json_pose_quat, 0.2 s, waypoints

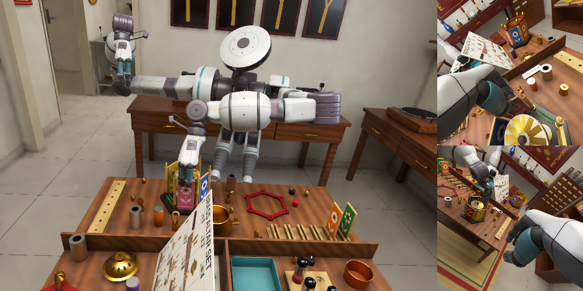R 422 -477 1154, 0 0 -100, 94 34 0, 24, tips 21 35 153, 30 80 155, 6 81 154. L 733 -97 902, -5 -6 -100, -98 -21 6, 1, tips 21 -47 153, 31 -68 154, 6 -68 152. Base. Camera 1547 155 1475, -88 -15 -44, -21 97 8
{"right": {"position": [0.422, -0.477, 1.154], "rotation": [0.000, -0.575, -0.818, 0.000], "gripper": 0.024, "thumb": [0.021, 0.035, 0.153], "index": [0.030, 0.080, 0.155], "middle": [0.006, 0.081, 0.154]}, "left": {"position": [0.733, -0.097, 0.902], "rotation": [0.037, 0.777, -0.628, -0.002], "gripper": 0.001, "thumb": [0.021, -0.047, 0.153], "index": [0.031, -0.068, 0.154], "middle": [0.006, -0.068, 0.152]}, "base": [0.000, 0.000, 0.000]}

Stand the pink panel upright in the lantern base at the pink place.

{"right": {"thumb": [0.022, 0.035, 0.153], "index": [0.030, 0.080, 0.154]}, "left": {"position": [0.727, -0.098, 0.899], "rotation": [0.022, 0.777, -0.629, 0.008], "gripper": 0.000, "thumb": [0.021, -0.060, 0.149], "index": [0.030, -0.062, 0.152], "middle": [0.006, -0.062, 0.149]}}
